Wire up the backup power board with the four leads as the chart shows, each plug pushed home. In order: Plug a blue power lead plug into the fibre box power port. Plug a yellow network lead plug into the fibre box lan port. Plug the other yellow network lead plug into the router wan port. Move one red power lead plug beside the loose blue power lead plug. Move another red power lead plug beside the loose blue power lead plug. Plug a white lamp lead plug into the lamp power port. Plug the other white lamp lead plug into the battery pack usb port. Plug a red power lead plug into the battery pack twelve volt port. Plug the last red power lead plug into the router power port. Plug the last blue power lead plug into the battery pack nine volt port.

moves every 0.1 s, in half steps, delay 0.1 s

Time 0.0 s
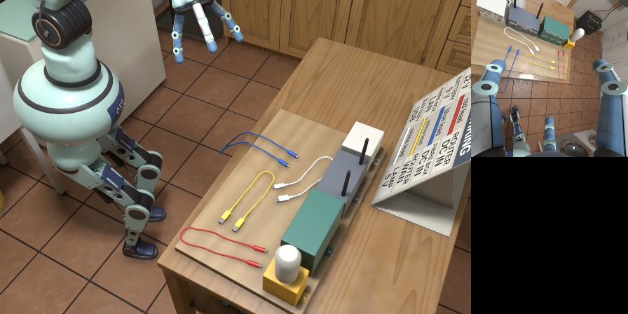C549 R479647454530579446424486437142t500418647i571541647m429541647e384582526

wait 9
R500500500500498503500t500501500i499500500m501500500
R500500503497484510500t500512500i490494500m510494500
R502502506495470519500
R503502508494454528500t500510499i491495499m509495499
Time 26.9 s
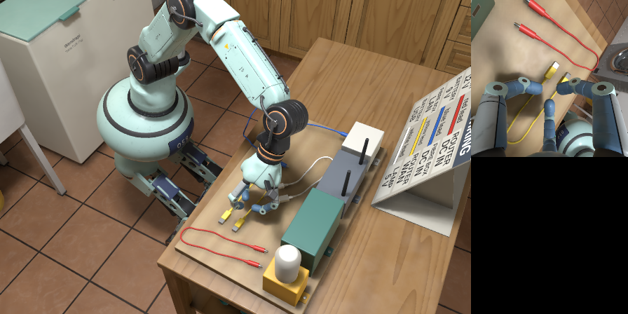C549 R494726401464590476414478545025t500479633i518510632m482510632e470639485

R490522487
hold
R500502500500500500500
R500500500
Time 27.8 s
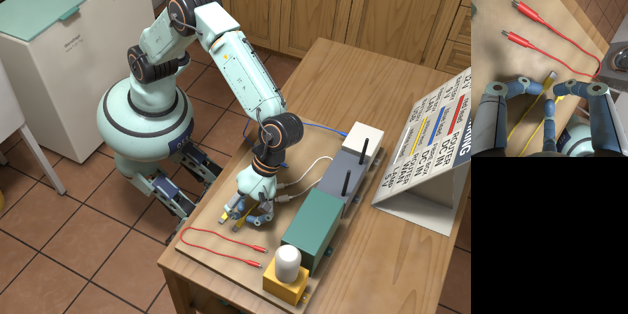C549 R492730399464590476414478546020t500479633i512506631m482510632e470641482

Ri493496494
Ri493496493
Ri493496493
Ri494496493
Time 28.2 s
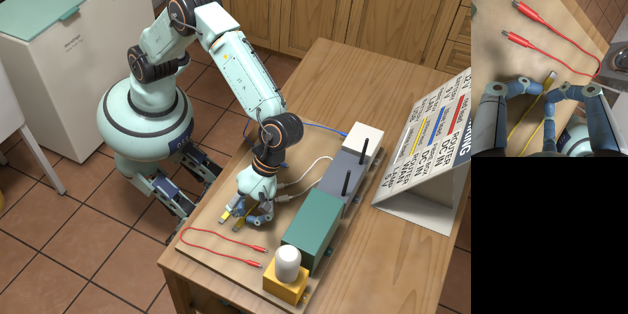C549 R492730399464590476414478546013t500479633i503502623m482510632e470641482

Ri494496493
Ri494497492
Ri495497492
Ri495497492
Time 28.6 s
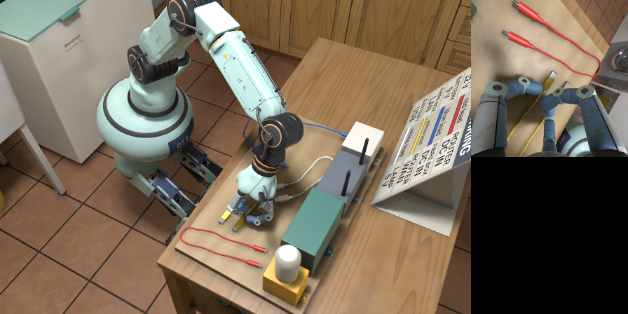C549 R492730399464590476414478546015t500479633i495497614m482510632e470641482

Ri495497493
R500504503i496498494
R499508506498500501500i496498494
R499510506i496498495
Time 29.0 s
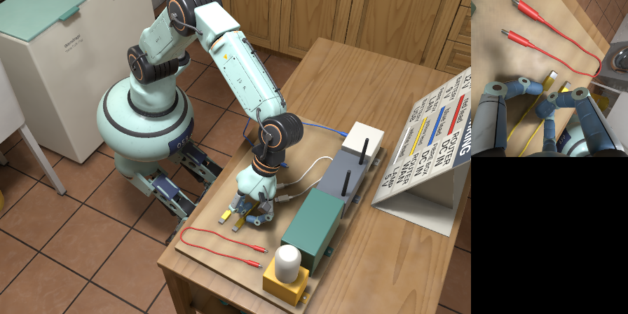C549 R492730399464590476414478546019t500479633i490494606m482510632e470641482

R501510504i496498495
R501510502i496498495
R500510500i496498495
R500510500i496498495
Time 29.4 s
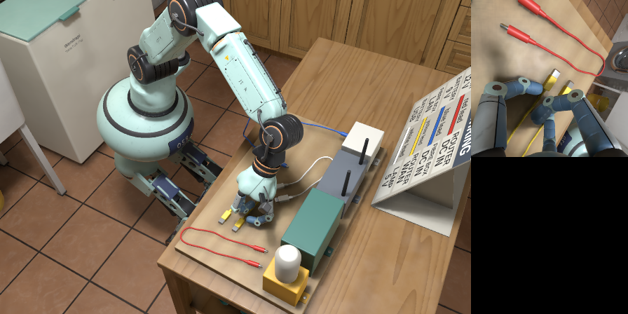C549 R492733400463590475414478546022t500479633i485492600m482510632e471641482

R498510501
hold
R500504500
hold
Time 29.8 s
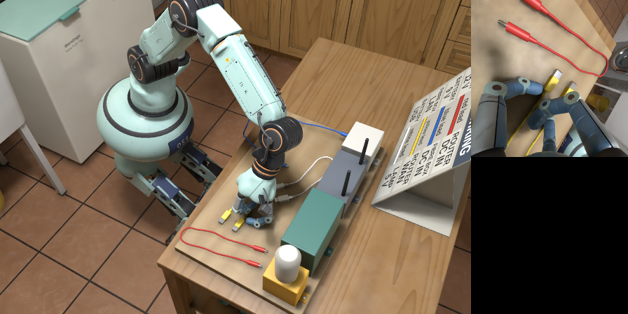C549 R492734400463590475414478546025t500479633i482490596m482510632e471642481

R500504500
R500504500
R500504500
hold
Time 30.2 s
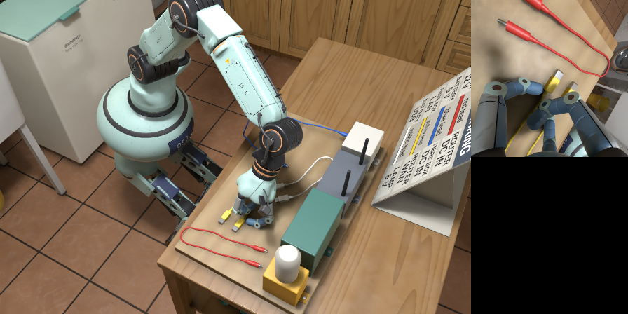C549 R492735400463590475414478546025t500480632i482490595m482510632e471642481

R500500500
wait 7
R500498500
hold
hold
hold
Rt500504505m504498502
hold
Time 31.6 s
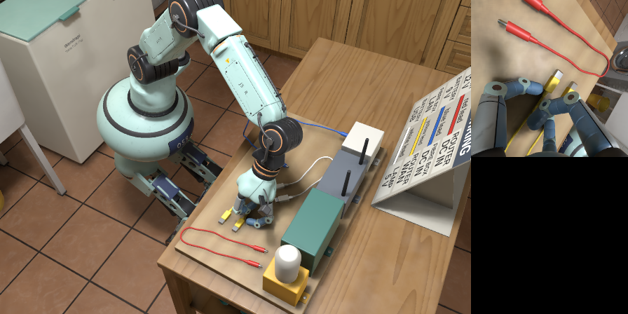C549 R492735400463590475414478546024t500480634i482490595m483510633e471642481

Rt500505504m504497501
Rt500506503m504497501
R497504500500502500500t500506503m505497501
Rt500507501m505497500
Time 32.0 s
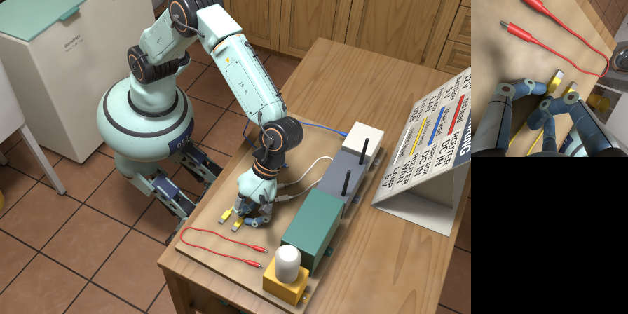C549 R492734400464590475414478547016t500487638i482490595m487507635e471642481

R497504500500500500500t500510498m506497499
Rt500513494m507496498
Rt500513493m507496497
Rt500513492
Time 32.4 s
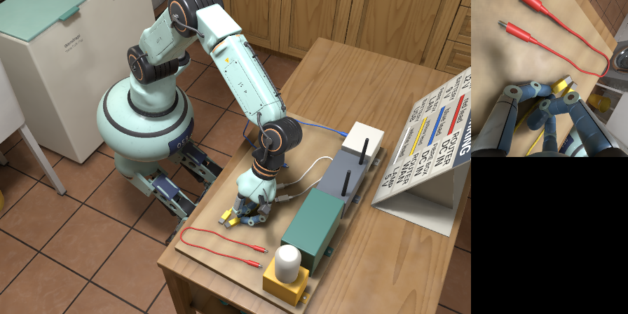C549 R492735400464590475414479547009t500495638i482490595m491508636e471641481

Rt500513492
Rt500513492
Rt500513492
Rt500513491
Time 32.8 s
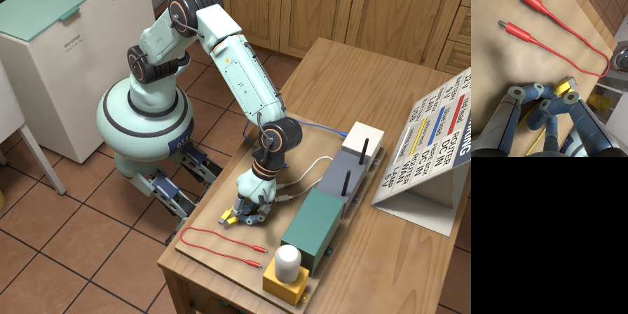C549 R492735400464590475414479547007t500500637i482490595m491511637e471642481

R502488503
R505464509
R516444523500496500500
R530436540504490499500
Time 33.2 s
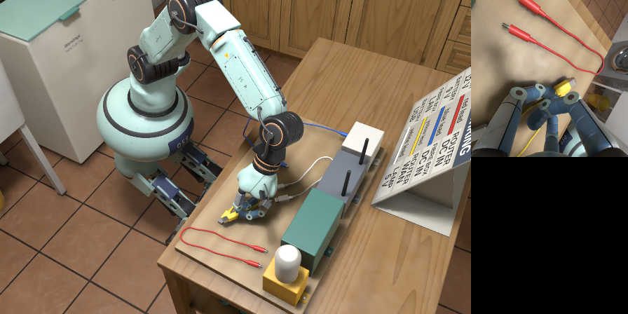C549 R493730401464590475414479547008t500501637i482490595m491512637e471640483

R537442553510476500500
R538456554514458499500
R538470554518446496500
R541474554519440498500
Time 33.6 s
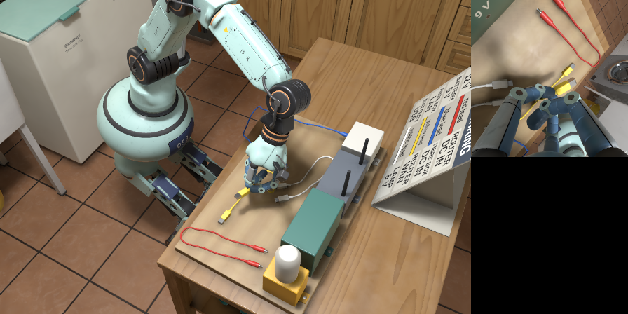C549 R501719412471592474406477523008t500501637i482490595m491512637e468634491

R541480554516438498500
R542486556515438496500
R542488556515438496500
R543492558512438496500
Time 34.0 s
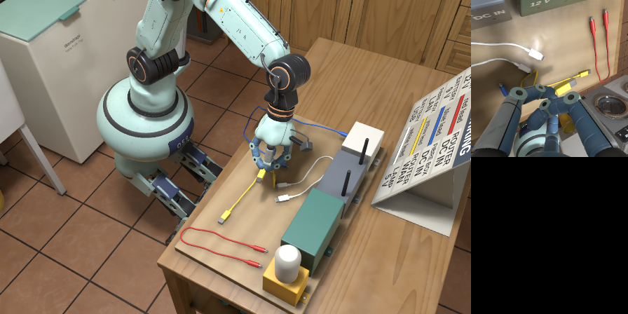C549 R511715424485595474405478476009t500501637i482490595m491512637e464629500

R545496556509438495500
R545496556509438495500
R546500555508436497500
R546504555505436496500
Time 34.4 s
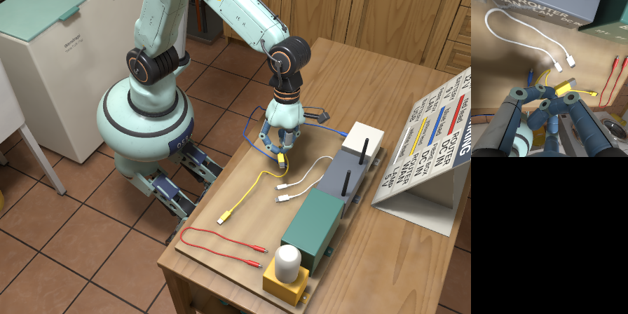C549 R521714437499597477427484434009t500501637i482490595m491512637e460625506

R546508555503438495500
R548512554502438493500
R550518550499438493500
R551522549497438492500
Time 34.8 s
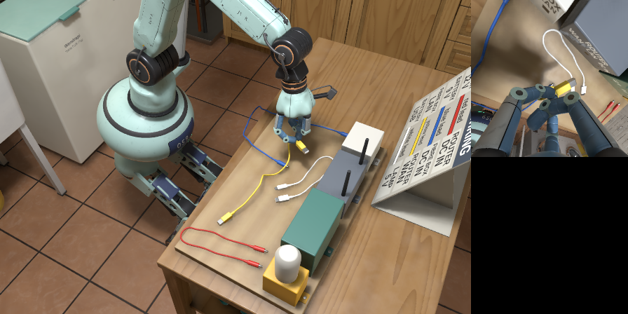C549 R534717450515597481471486405009t500501637i482490595m491512637e459624509

R553532545497444492500
R557544536498454494500
R550548524498470497500
R536542510
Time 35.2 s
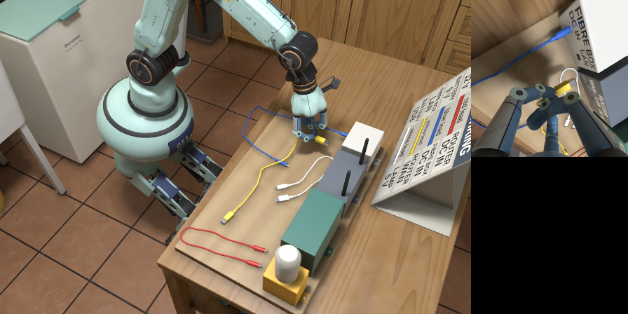C549 R544724457523596485502484401009t500501637i482490595m491512637e462625509

R518528501
hold
R502502499
hold
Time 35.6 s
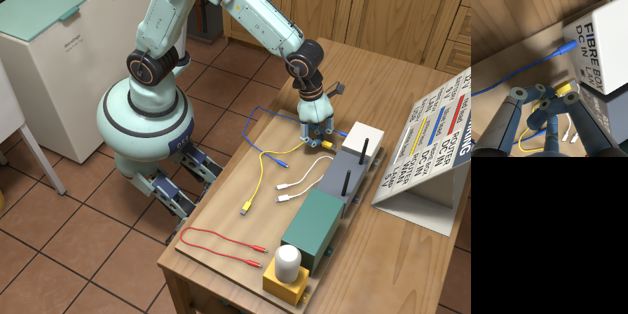C549 R548729458524596485505483401009t500501637i482490595m491512637e467628506

hold
R506498501497494500500
R510498500496488501500
R512498498496490501500
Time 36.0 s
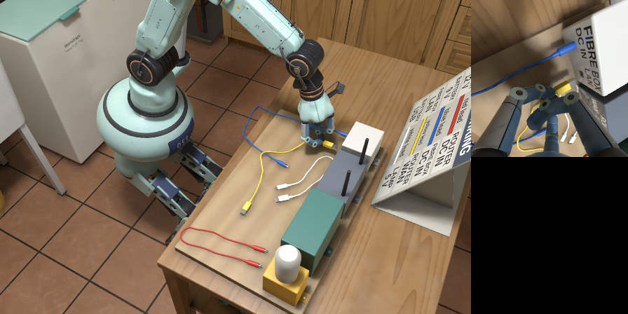C549 R549729458525596484507482402009t500501637i482490595m491512637e467628506

R510498500496492501500
hold
hold
hold
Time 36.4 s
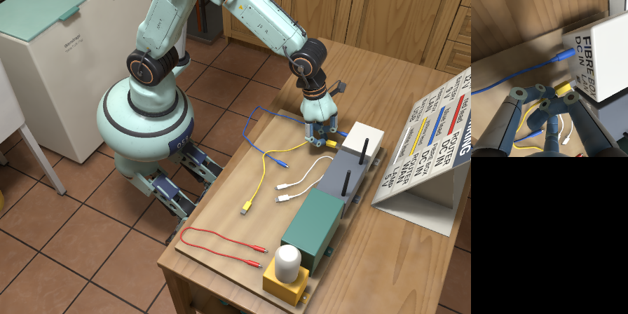C549 R550728458525595483512480403009t500501637i482490595m491512637e468628506

R502498499
R506496498499498498500
R509498498
R508498497
hold
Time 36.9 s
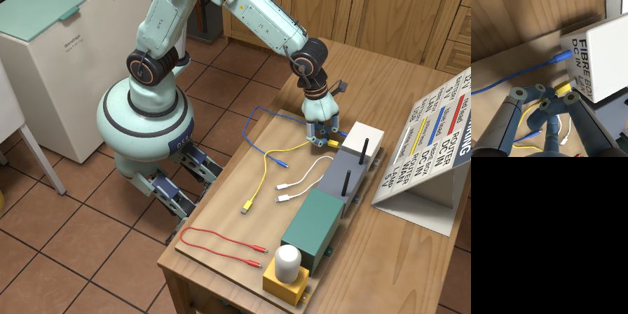C549 R552728457525595483513479403009t500501637i482490595m491512637e468629506

R502500499
hold
R502502499
R500502497
R500502497
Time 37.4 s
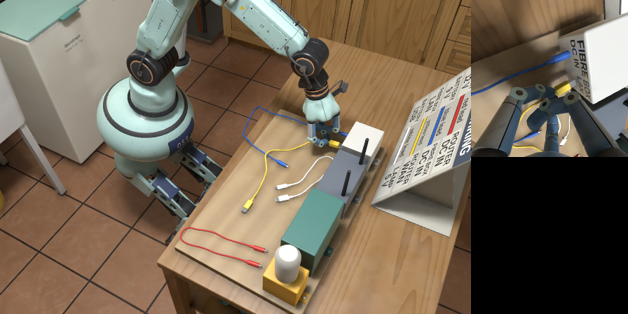C549 R552728457525595483513479403008t500501637i482490595m491512637e468629506

R500502497
R500504497
hold
R500504497
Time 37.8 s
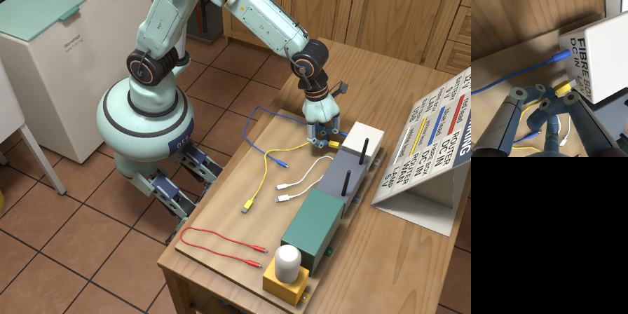C549 R552728457526595483513479403008t500501637i482490595m491512637e469629506

hold
R500504500
R500504500
hold
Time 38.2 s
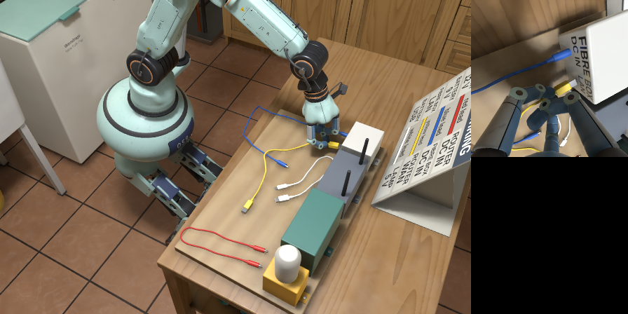C549 R552729456526595483513479403009t500501637i482490595m491512637e469629506

R502500499
R503496500
R504496502
R506498501
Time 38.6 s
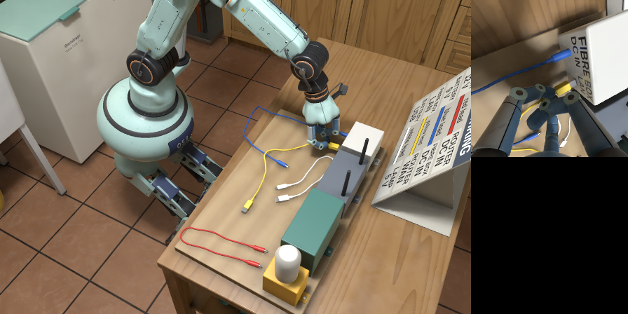C549 R552729456526595483513479403009t500501637i482490595m491512637e469629505

hold
hold
hold
hold
R503498500499500496500
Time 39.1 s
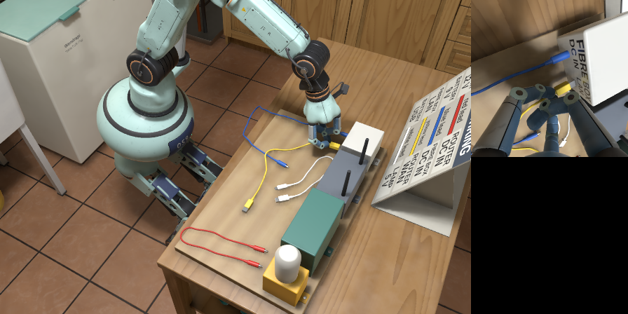C549 R553729456525595483513479403009t500501637i482490595m491512637e469629505

R504496502497500492500
R504496499495500491500
R506496498495500491500
R506498495
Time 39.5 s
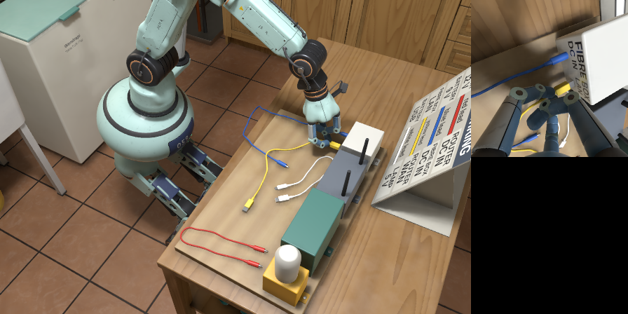C549 R553728457529594481512477403008t500501638i482490595m491512637e468629506

R508498494
R508500494
R508498497
R509498495499500498500
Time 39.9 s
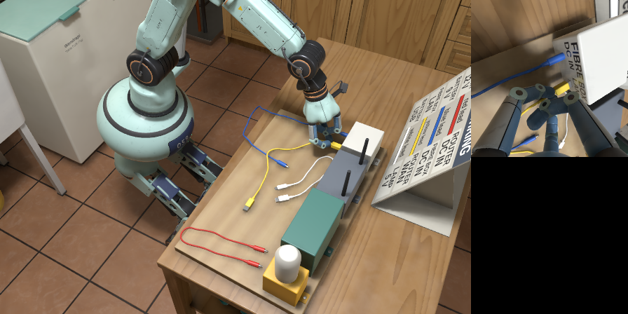C549 R554728456531593480512476404008t500501638i482490595m491512637e468629506

R509498493
R511498491
hold
R512500493
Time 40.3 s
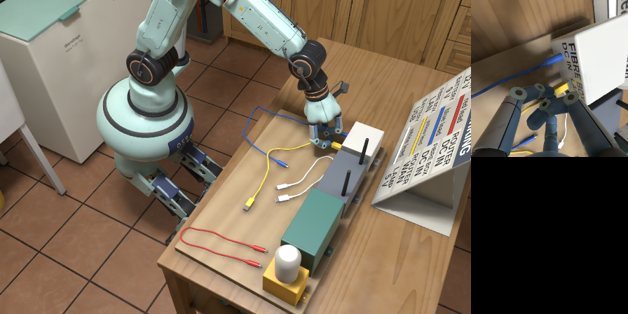C549 R554728456531593480512476404007t500500638i482490595m490510638e468629506

R514500492
hold
hold
hold
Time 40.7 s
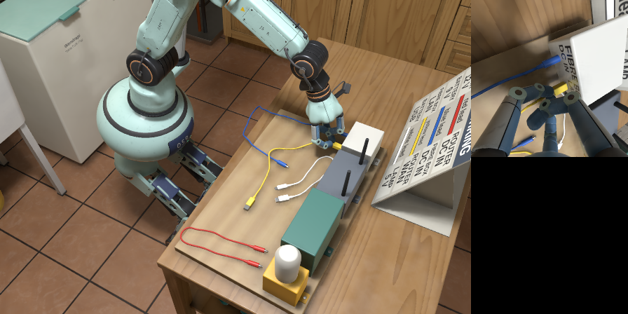C549 R556728455531593480512476404008t500499639i482490595m489509638e469629506

hold
hold
Rt500496499m496502499
Rt500493501m495502499
Rt500493501m490503504
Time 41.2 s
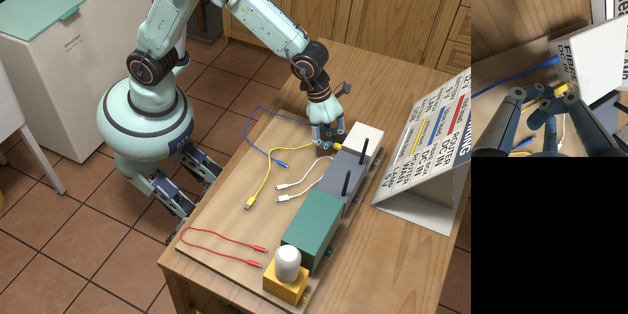C549 R556728455532593480512475404009t500498638i482490595m488510637e469629505

Rt500493501m489503505
Rt500493501m496501503
Rt500493501m502499502
Rt500493500m505498501
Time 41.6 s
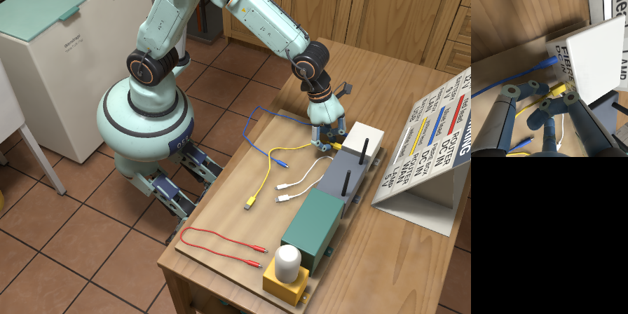C549 R556728454532593480511475404021t500489639i482490595m478512641e469629505

Rt500493500m505498501
Rt500493500m502498502
Rt500493500m501499502
Rt500495499m499500502
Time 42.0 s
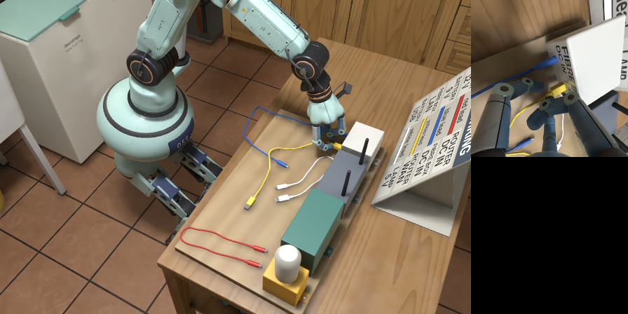C549 R556728454532593480511475404024t500480640i482490595m483510643e469629505

Rm498501503
R496498501t500511493i509505519m506497491
R476488514t500504494i530517533m500500488
R453478525500504500500t500501495i530517531
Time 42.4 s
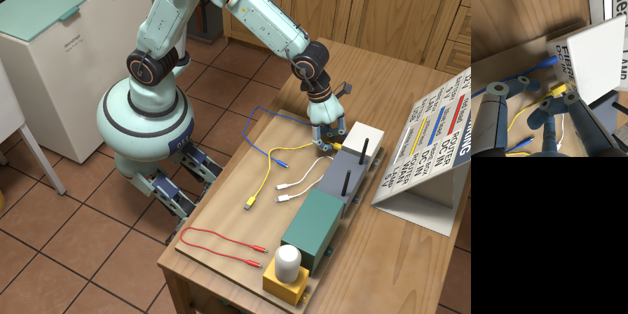C549 R555728455532593480511475404018t500482636i486492606m486508640e467628506

R432466521502522503500i523513518
R424460507505544503500i515508509
R424462481507558505500
R428470458507564505500
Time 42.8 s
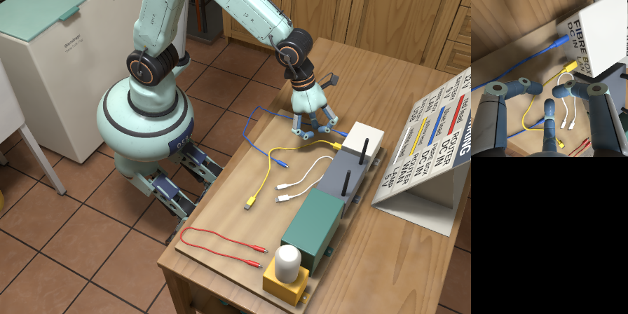C549 R541720458526593476490478403022t500480633i515509632m482510633e456623512

R433480441504568502500
R438490435501568502500
R440496430500568503500
R442502431497566502500
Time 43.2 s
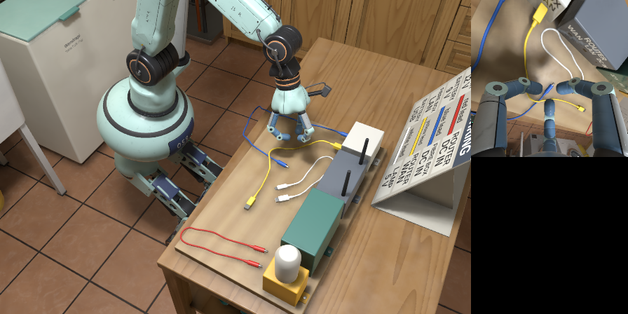C549 R527716447514594470450480415025t500479633i518510633m482510633e454622512

R443506428493568501500
R446510428492568499500
R444516430490568497500
R447522430488566497500
